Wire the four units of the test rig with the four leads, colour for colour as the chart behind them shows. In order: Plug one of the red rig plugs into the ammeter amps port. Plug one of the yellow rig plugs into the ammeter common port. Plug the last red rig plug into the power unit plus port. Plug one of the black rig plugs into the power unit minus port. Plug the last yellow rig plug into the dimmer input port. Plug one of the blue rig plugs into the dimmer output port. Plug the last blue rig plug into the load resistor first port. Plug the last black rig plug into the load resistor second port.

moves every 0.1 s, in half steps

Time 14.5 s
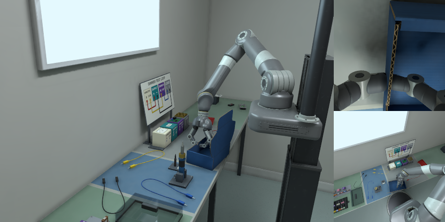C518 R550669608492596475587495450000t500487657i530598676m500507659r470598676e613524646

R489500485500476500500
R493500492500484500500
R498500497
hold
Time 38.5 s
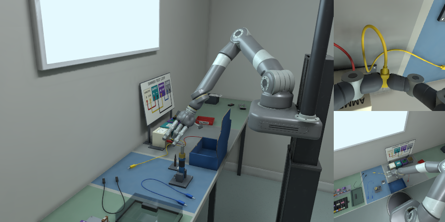C518 R516658610451585483471465411005t500479657i530594677m500507660r470595676e605521643

R551538586468510504500t500520486m500469475r500499500
R534542591468510504500t500521485m500468474
R504536576477508504500t500519487i500499500m500471477
R479526551489504501500t500516489i500497501m500475482r500498501e463524500
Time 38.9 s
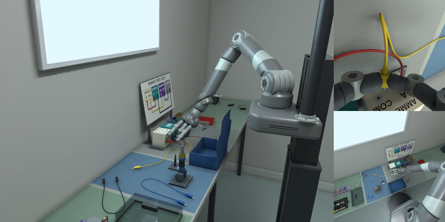C518 R521666627446579470467447422005t500479657i530594677m500507660r470593677e607525645

R475514526497500499500t500515490i500498501m500477484e469516499
Rt500512492i500497501m500482488r500497501
R497500499t500510494i500499500m500485491r500499500
Ri500501500r500501500
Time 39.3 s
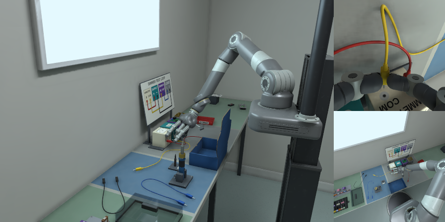C518 R519667629447579469467447422004t500479657i530591678m500507661r470591678e603527645

Rt500510494i500503499r500503499
hold
hold
hold
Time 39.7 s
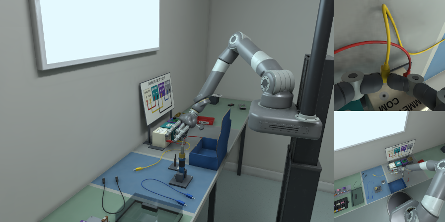C518 R518667629447579469467447422004t500479656i530594677m500507661r470594677e603527645

hold
R495500503502508508500
R490498506506514515500
R492496509508514518500t500511493i500501499m500483488r500501500
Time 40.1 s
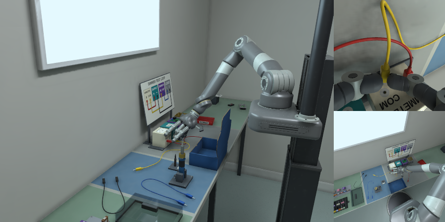C518 R517667630440576475466447422004t500479656i530594677m500507661r470594677e612532649

R490494510506514519500t500513492m500479485
R485494511505510513500t500515491m500476482
R483496510502506508500t500517489m500473479
R479500507t500514491i500498501m500477483r500498501
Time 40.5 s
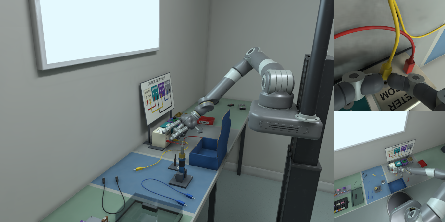C518 R514666632432571481465447423001t500483653i530594676m500507663r470595677e630547655

R480502509t500511494m500478483
R487500505t500503503m500481482
R490500503t500504504m500484486
R491500505
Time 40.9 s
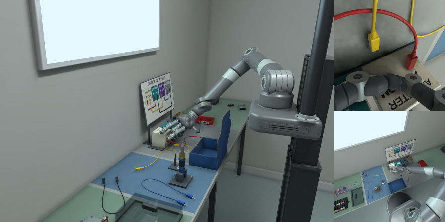C518 R511666634432571481465446423000t500486652i530592677m500504661r470593677e627547655

R491500505t500508499i500501500m500482484r500500499
R490500503t500510497m500478481r500501499
R490500503t500512496i500502499m500475478
R491500505t500515493m500471473
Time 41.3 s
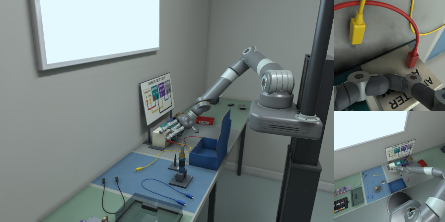C518 R510666634432571481465446423000t500487653i530594677m500504661r470594677e625547655

R498500501t500516492m500470472
hold
Rm500470472
Rt500515491m500471472
Rt500514491
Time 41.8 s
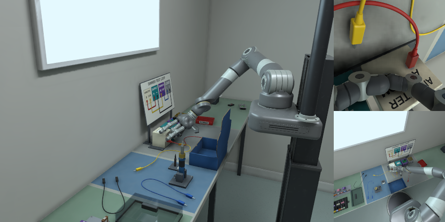C518 R510666634432571481465446423000t500488653i530595676m500504660r470594677e626547655

R500500500m500472472
R511492496505498493500t500508494i500506498m500480479r500506497
R528482489512496484500t500496500i500516491m500500492r500519490
R537478481518494478500t500485504i500525485m500519500r500522487
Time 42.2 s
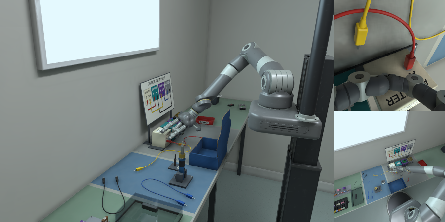C518 R514664633438577485463454419000t500487652i530604672m500506658r470605672e624541654

R540480482520492475500t500483505i500521486m500522501r500525483
R538486485521490472500t500486505i500515488m500519504r500515488
R532494488522490469500t500493502i500507494r500510492
R528496489520490470500t500498501m500502501
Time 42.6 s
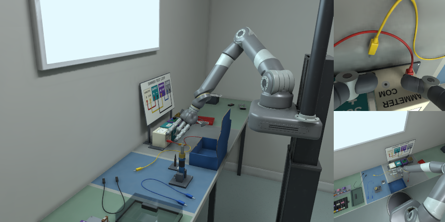C518 R522662630455589494462475411030t500472657i530620661m500526660r470624657e610521644

R525496491518490471500i500503497e386416409
R521496493516492475500t500501501i500503497m500499500e403436415
R518496495514494480500e432460438
R511498496509496488500e466482469
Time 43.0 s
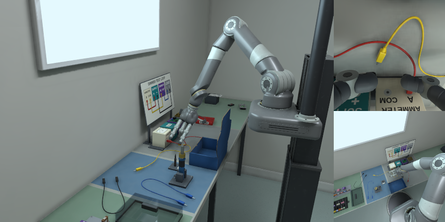C518 R526661629470595502465491407029t500473658i530624657m500525661r470625657e592507628

R505502497503498494500
Rt500501500m500499500
hold
Rt500501500
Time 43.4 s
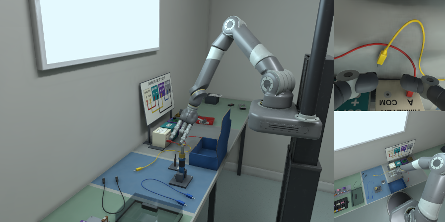C518 R527661629472596503465492407028t500473658i530624657m500524660r470625657e590506627

R498516501499496498500m500499500
R495540507499492494500
R492556509499490489500
R492558509497488490500
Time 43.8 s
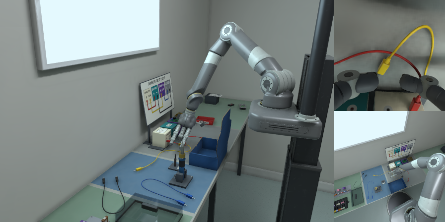C518 R526671630477597500470493405027t500474658i530624657m500524660r470625657e588514632

R494546506499492494500
R498532504
R500524500
R500524500
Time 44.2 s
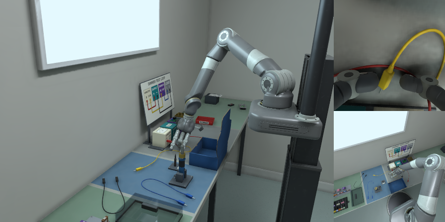C518 R525678631479598499472493404026t500474657i530624657m500524660r470625657e585522635

R501518502
hold
hold
R501510497t500502502m500495500
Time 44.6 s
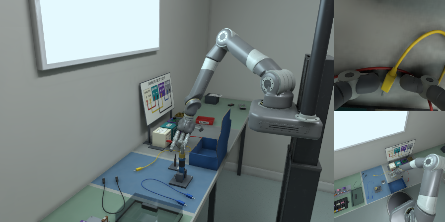C518 R525678631479598500472494404025t500475656i530624657m500524660r470625657e584522635

hold
hold
Rt500502502m500495500
Rt500502502m500495500
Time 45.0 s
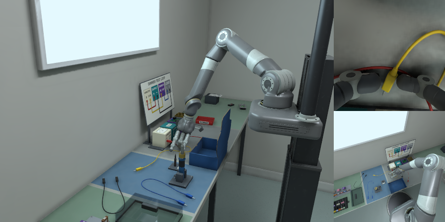C518 R525678631479598500472494404019t500477656i530624657m500519660r470625657e583522634

Rt500502502m500495500
Rt500503502m500495500
Rm500495500
Rt500503501m500495500
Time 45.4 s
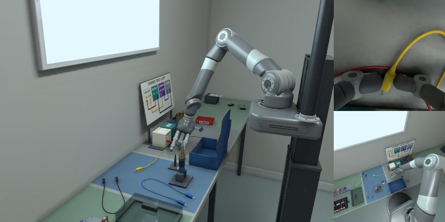C518 R525678631479598500472494404012t500479657i530624657m500515660r470625657e583522634

Rt500503499i500499501m500492496r500498501
Rt500512495i500494505m500479487r500495504
Rt500520489i500493506m500468476r500493506
R501504497t500521489i500492506m500467475r500492506
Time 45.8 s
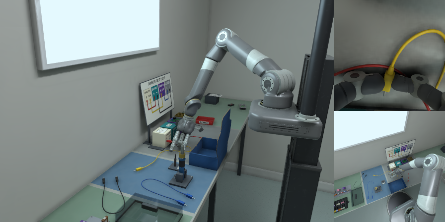C518 R525679631479598500472494404006t500482655i530620661m500511658r470620661e583522634

R501484497i500492506r500492506
R500464500t500520489i500492506m500467475r500492506
R498454501t500519489i500492505m500468476r500492505
R500460500t500516492i500492505m500471481r500492505
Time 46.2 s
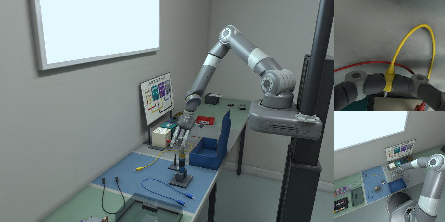C518 R525671631479598499472493404005t500483655i530610668m500512659r470610668e588518635

R502478499t500513494i500492505m500476485r500492505
Rt500510496i500492505m500480489r500492505
Rt500509496i500492505m500482489r500492505
Ri500491504r500491504
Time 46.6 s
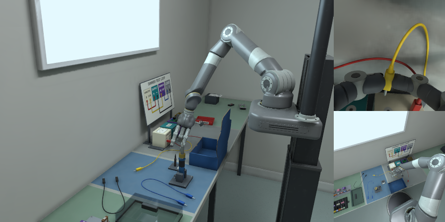C518 R525669631479598499472493404006t500483656i530601673m500512661r470601674e590517635

R498500501497500502500i500492504r500493504
R497500499490500506500
R496500498483502510500
R495498496475504512500t500511495m500480487
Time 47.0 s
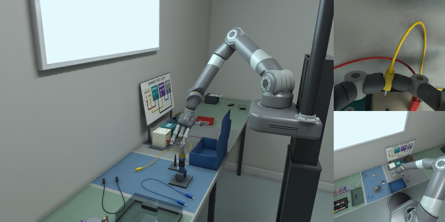C518 R524669630474596490472483406006t500483656i530595676m500512661r470595677e598521641

R493498495469506515500r500500499
R491496496466504517500t500513493m500477484
R491498496466504517500t500515492m500473481r500500499
R489498497469504515500t500517490m500470478
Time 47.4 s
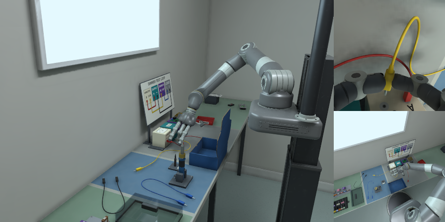C518 R522669629463587469472458414006t500483656i530595676m500512661r470595676e621541654

R484500500475504512500t500519488m500468474
R475504505483502507500t500518489i500499500m500468475r500499501
R471506510491500505500t500516491m500471479r500498501
R481504506t500513493i500495502m500475483r500494503
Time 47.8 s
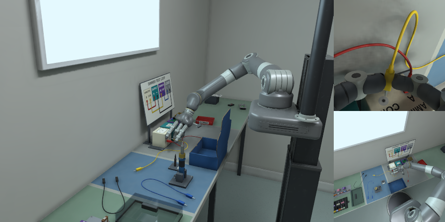C518 R517669630458582460474447419005t500483656i530594677m500512660r470594676e627556656

R494502501t500510495i500495502m500480487
Rt500509496i500498501m500482489r500498501
Ri500501499r500502499
R500500500497502499500
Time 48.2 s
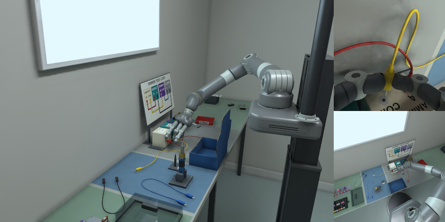C518 R517669630458581460474447419006t500483657i530591678m500512661r470591678e627556656

R499500503488502502500i500503499r500503499
R498500504481502506500
R496498505476502507500t500511494i500502499m500480486r500502499
R495498503476502507500t500509495m500482488
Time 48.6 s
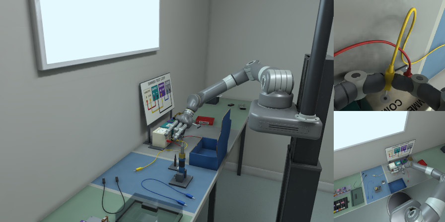C518 R516668630454573449475435429006t500483657i530594677m500512661r470594677e632566657

R490500503484502504500
R489500504
R486500503498500501500
R487500505
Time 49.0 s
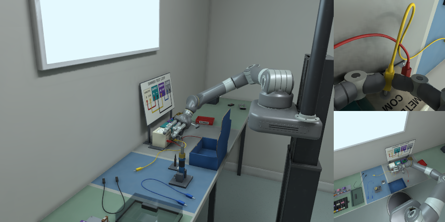C518 R514669631453570446475431433006t500483656i530594676m500512661r470594676e632572657

hold
Rt500512494i500501500m500478485
R494502501t500514492m500475482
Rt500516491m500472479
Rt500519489m500468475
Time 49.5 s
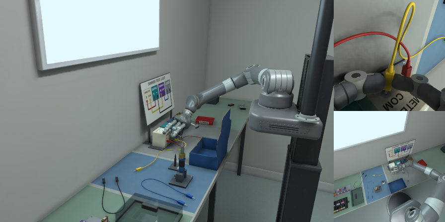C518 R513668631453569446475430433005t500483656i530595676m500512660r470594676e631572657

R490500503t500521487m500465471
R489500504
R484500504
R486500503
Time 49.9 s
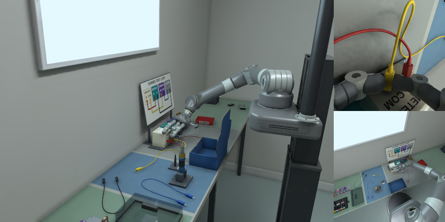C518 R512669632453569446475430433005t500483656i530595676m500512660r470594676e630572657

R482500505
R478500506
R476500507
R476500507
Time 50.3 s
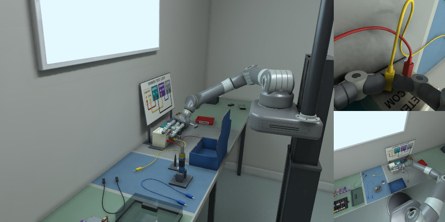C518 R512669632453569446475430433005t500484655i530595676m500512660r470594676e629573657

R473500509
R473500509e481506499
R478498506e484508500
hold
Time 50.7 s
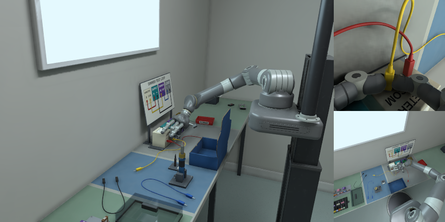C518 R511669633453569445475430433005t500484655i530595676m500512660r470594676e628574656

hold
hold
R490500499
R501500495
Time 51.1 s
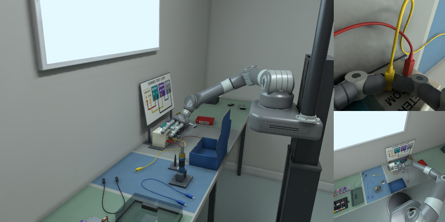C518 R511669633453569446475430433005t500484655i530595676m500512660r470594676e629574657

R503500494
hold
hold
Rt500511495m500480488
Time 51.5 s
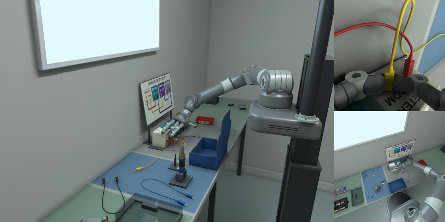C518 R511669633453570446475431432005t500484655i530595676m500512660r470594676e629573657

Rt500499500m500499500
Rt500498500m500501500
Rt500497500m500502500
Rt500497500m500503500
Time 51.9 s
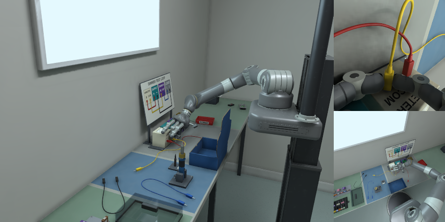C518 R511668633453570446475431432009t500481656i530595676m500513660r470594676e630573657

Rt500492502i500508496m500510500r500509496
Rt500491502i500517491m500510499r500517491
Ri500517491m500507500r500517491
Rt500499501i500516490r500516489
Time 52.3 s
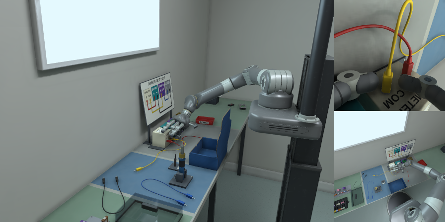C518 R511669632453570446475431432026t500473657i530609669m500523660r470608670e630573657

Rt500502500i500514489r500514489
Rt500503500i500512491r500512491
Rr500509493
hold
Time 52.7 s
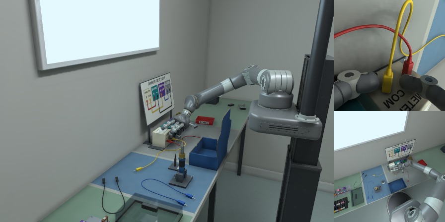C518 R511669632453570446475431432025t500475657i530623658m500523660r470623658e630573657

Ri500501499
Ri500501499
R506490503t500499501
R518474511504498500500t500499500
R528458516513494502500
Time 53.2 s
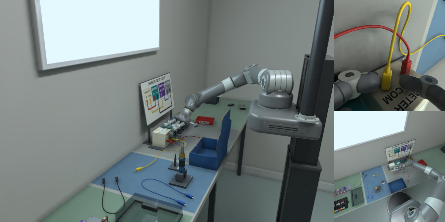C518 R513666633453570447476432431025t500475658i530625657m500523660r470625657e631570657

R533450518521490504500
R536452519525488504500
R533458513530484504500
R529464511533482504500
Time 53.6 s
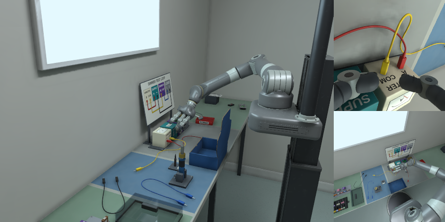C518 R521656637455578457485445418026t500474658i530625657m500523660r470625657e638555656

R526470508532482503500
R523474508532482503500e506434487
R519476505533482502500e498434485
R520478502532482500500
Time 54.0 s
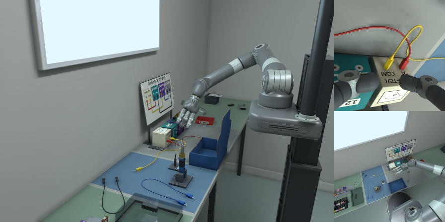C518 R526650640458586471498468405026t500474658i530625657m500523660r470625657e639540653

R520480502531482498500
R518482503531480498500
R518484503530480497500
R521484504530480497500
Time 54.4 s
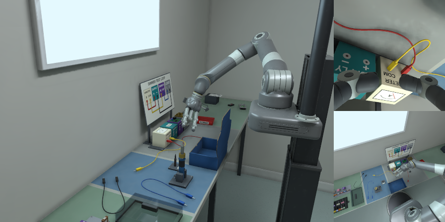C518 R530646641462592487512491401026t500474658i530625657m500523660r470625657e636524647

R523484503530480497500
R524486502529478495500
R525488504527478494500
R526490506527476494500e480450465
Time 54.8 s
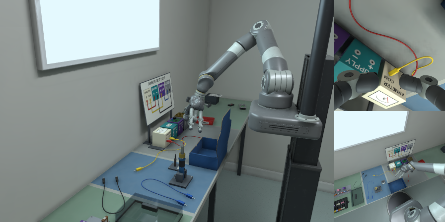C518 R535643642466594502529512405026t500474658i530625657m500523660r470625657e630510639

R531492505527476494500e483454466
R533492504526474492500e483458466
R533494506526474492500e487464469
R539498508524474493500
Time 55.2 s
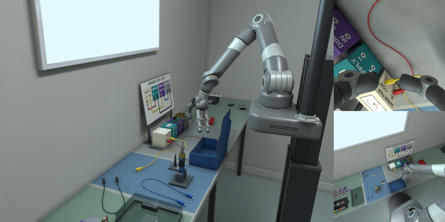C518 R542642643469594514548528417026t500474658i530625657m500523660r470625657e627500632

R544500509521472493500
R547504510520470491500
R550508511518470492500
R554512510517470493500
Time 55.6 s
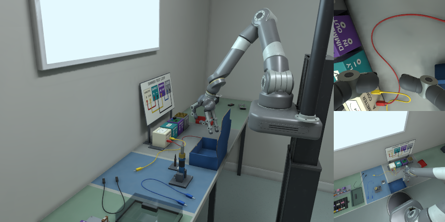C518 R553643646470593521567537435026t500474658i530625657m500523660r470625657e629497628

R557514511514468492500
R557516511511466491500
R553518509507466489500
R549518504504468486500
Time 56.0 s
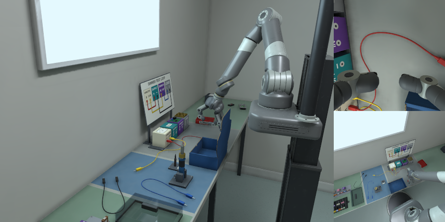C518 R565646648470593522583537458026t500474658i530625657m500523660r470625657e634496627

R542516501503468485500
R534514499500470484500e458482483
R523512496497476486500e443484482
R517512497498480488500e425482474
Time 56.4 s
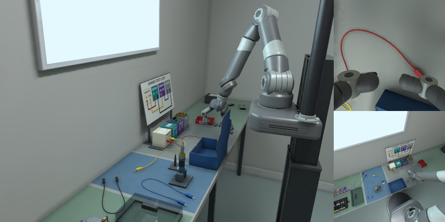C518 R573649648476596516594527478026t500474658i530625657m500523660r470625657e626492624

R514510497498482488500e412484467
R510506494496486489500
R507504496495490491500
R505506497496490493500
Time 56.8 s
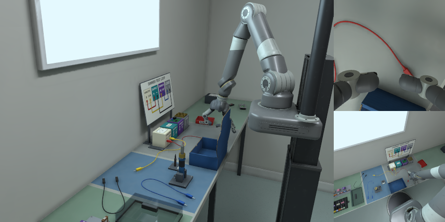C518 R575651647481598511597520488026t500474658i530625657m500523660r470625657e607489616

R505506497498490492500
R507506496498490492500
R505508493494488490500
R507510492490484487500
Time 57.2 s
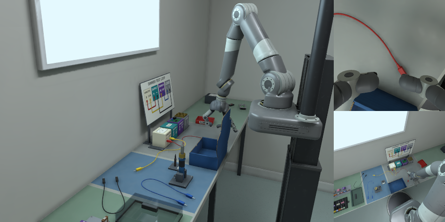C518 R577652646486599506599514496026t500474658i530625657m500523660r470625657e595490611

R506510490488480484500
R507512489486476483500
R505516488483474482500
R505518488482474480500
